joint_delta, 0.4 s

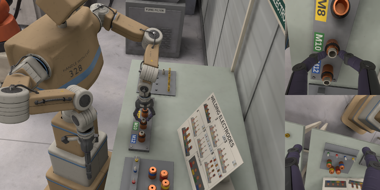R joints 131 51 -130 126 -70 15 39, 318 -344 274, 0 0 -100, -50 87 0, 126, tips 0 -74 146, 0 74 147. L joints 77 9 -103 85 -74 -13 16, 355 117 78, 0 1 -100, 87 50 1, 24, tips 0 21 146, 0 -20 146. Torso joints 657. Base. Camera 758 -942 1245, -27 70 -66, 92 39 4

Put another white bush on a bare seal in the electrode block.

R500499500501500500501500i500500500 L578536451597524548577507t500504500i500497500 B500500500
